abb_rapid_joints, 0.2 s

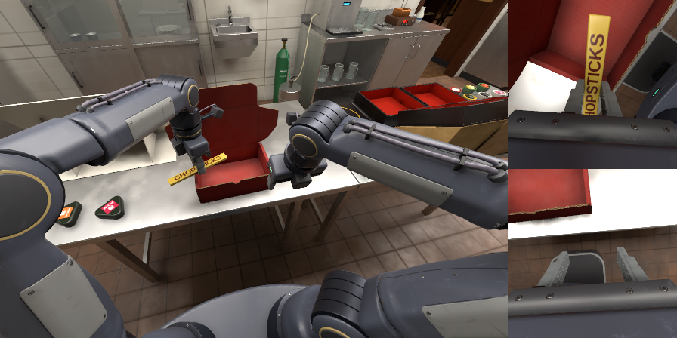R joints -40 -10 -9 116 -30 70 38, 339 -173 146, 31 0 -95, 0 -100 0, 70. L joints -36 32 -9 77 -13 81 -36, 471 43 119, 0 1 -100, -92 -39 0, 23. Torso joints 386. Base. Camera 48 -19 548, 65 -16 -74, -23 -97 0
T_ROB_R: MoveAbsJ [-40.3,-10.1,-8.7,116.3,-29.7,70.4,38.1], vmax, fine, tool0;
T_ROB_R: g_MoveTo 70.0;
T_ROB_L: MoveAbsJ [-35.7,32.1,-8.8,77.1,-13.5,81.2,-36.0], vmax, fine, tool0;
T_ROB_L: g_MoveTo 23.0;
Set_torso [385.9];
Set_base [0.0,0.0,0.0];

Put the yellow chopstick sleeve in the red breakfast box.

T_ROB_R: MoveAbsJ [-40.3,-10.1,-8.7,116.3,-29.7,70.4,38.0], vmax, fine, tool0;
T_ROB_L: MoveAbsJ [-38.7,37.9,-4.0,71.8,-13.8,82.6,-42.5], vmax, fine, tool0;
T_ROB_L: g_MoveTo 20.8;
Set_base [0.0,-0.1,0.0];
